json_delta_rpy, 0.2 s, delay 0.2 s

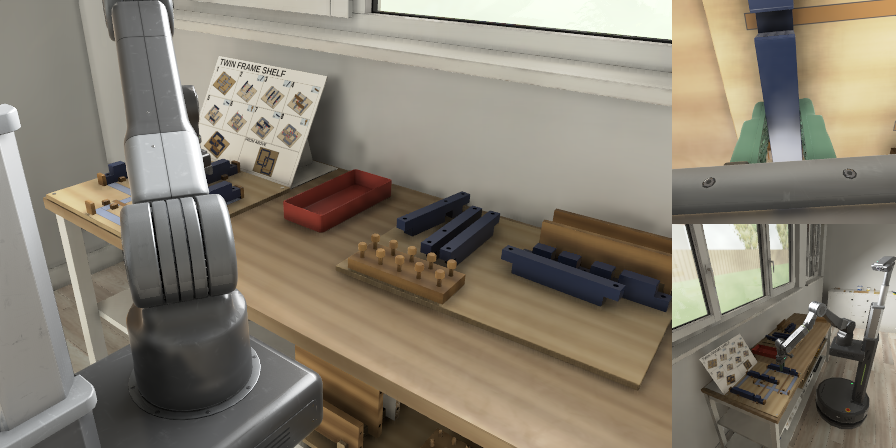R 456 523 50, 0 0 -100, 0 100 0, 24. Base. Camera -288 -526 609, 69 58 -44, 64 -77 0

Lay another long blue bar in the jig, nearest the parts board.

{"arm": {"position": {"x": 0.4, "y": 0.2, "z": 0.1}, "grip": 0.00}}
